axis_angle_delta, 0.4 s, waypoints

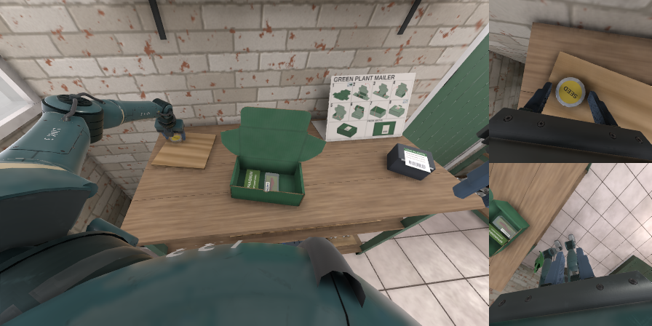R 358 -241 327, 0 0 -100, -17 -99 0, 24. L 570 593 35, 28 27 -92, 44 -89 -13, 69. Base. Head 23 47. Camera 103 31 535, 63 26 -73, 38 -92 0

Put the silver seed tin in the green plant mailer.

right gripper: 2.4
left position: 0.0 0.0 0.0; rotation: 0.35 0.34 -0.87 0.1; gripper: 6.3
base: 0.0 0.0 0.0
